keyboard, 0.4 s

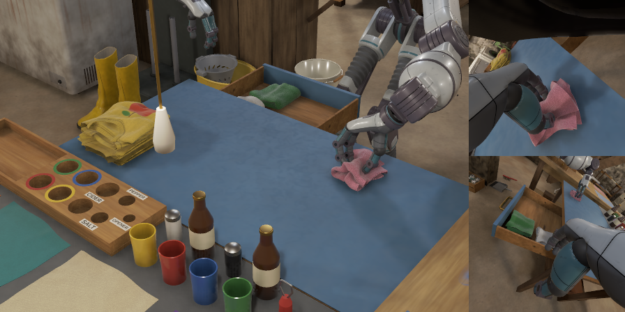R -137 918 2134, 0 100 0, 63 0 -78, 79, tips 21 8 153, 30 107 155, 6 107 155. L 294 974 1427, -14 98 -13, 72 1 -69, 33, tips 22 -36 151, 30 -88 154, 6 -91 153. Base. Camera 1805, -2 55 84, 100 3 0

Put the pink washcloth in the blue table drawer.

L> f1 z5 thumb -1 8 1 index 0 -3 1 middle 0 -1 1
